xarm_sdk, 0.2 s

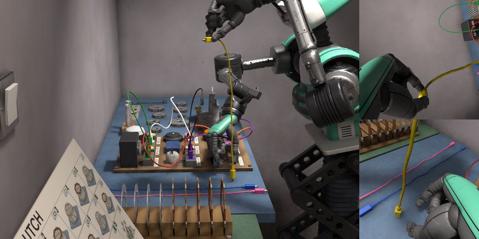R 393 296 44, -18 39 -90, 89 46 3, 17, tips 15 25 124, 15 69 125, 6 43 74, -10 40 66, -22 39 59. L 438 364 406, 58 50 -64, -65 76 0, 1, tips 15 -36 124, 16 -59 125, 7 -45 65, -10 -42 58, -21 -41 52. Base. Camera 511 1677 591, 1 -96 -29, -100 0 -2
right.set_servo_cartesian([392.8, 295.6, 43.9, 178.2, -25.5, 118.4])
right.set_gripper_position(147)
right.move_thumb(15.5, 24.6, 124.0)
right.move_index(15.3, 69.1, 125.2)
right.move_middle(6.2, 43.2, 74.1)
right.move_ring(-9.9, 40.2, 65.7)
right.move_little(-21.5, 39.0, 59.3)
left.set_servo_cartesian([438.0, 363.7, 406.2, 179.8, 50.0, -139.5])
left.set_gripper_position(6)
left.move_thumb(15.2, -36.2, 124.3)
left.move_index(15.9, -59.0, 125.5)
left.move_middle(6.9, -44.7, 64.8)
left.move_ring(-9.7, -41.9, 58.4)
left.move_little(-21.4, -40.9, 52.3)
base.move(0.0, 0.0, 0.0)

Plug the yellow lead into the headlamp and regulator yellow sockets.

right.set_servo_cartesian([390.9, 298.8, 41.4, 178.0, -25.9, 117.6])
right.move_thumb(15.8, 25.0, 124.0)
right.move_index(15.2, 68.8, 125.2)
right.move_middle(6.1, 43.4, 74.4)
right.move_little(-21.5, 39.0, 59.5)
left.set_servo_cartesian([438.2, 363.6, 406.2, 179.8, 50.0, -139.5])
left.set_gripper_position(0)
left.move_thumb(16.1, -42.6, 122.5)
left.move_index(16.8, -52.5, 123.5)
left.move_middle(6.8, -44.7, 65.0)
left.move_ring(-9.8, -41.9, 58.6)
left.move_little(-21.1, -40.9, 52.3)
base.move(0.1, 0.0, 0.0)
